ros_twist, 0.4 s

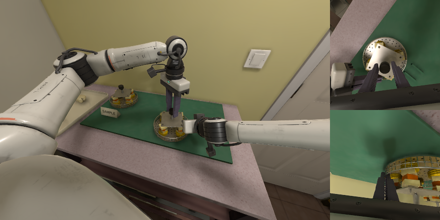R 546 147 29, 61 46 -65, -60 80 0, 3. L 493 220 107, 0 0 -100, 45 89 0, 40. Base. Head 32 39. Camera 143 45 432, 66 41 -63, 52 -85 0

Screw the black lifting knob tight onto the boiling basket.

right_twist: {linear: {x: 0.000, y: 0.000, z: 0.000}, angular: {x: 0.00, y: 0.00, z: 0.00}}
right_gripper: {position: 0.000}
left_twist: {linear: {x: 0.000, y: 0.000, z: -0.001}, angular: {x: 0.00, y: 0.00, z: 2.04}}
left_gripper: {position: 0.040}
cmd_vel: {linear: {x: 0.000, y: 0.000}, angular: {z: 0.000}}
head: {pan: 0.00, tilt: 0.00}
